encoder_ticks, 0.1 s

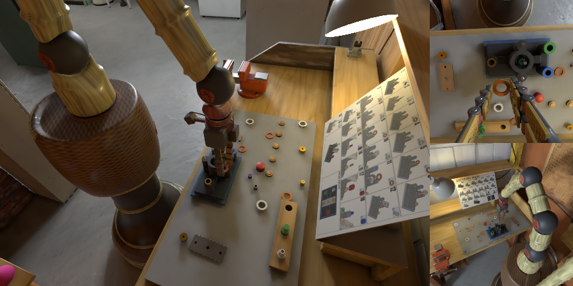R joints 48 10 40 97 -1 32 -7, 368 -372 954, 0 -1 -100, 64 77 -1, 33. Torso joints 294. Base. Camera 244 -775 1522, 17 65 -74, 94 -34 -8
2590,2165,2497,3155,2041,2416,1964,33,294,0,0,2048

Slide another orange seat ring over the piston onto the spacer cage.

2552,2126,2512,3204,2049,2396,1996,28,294,0,0,2048
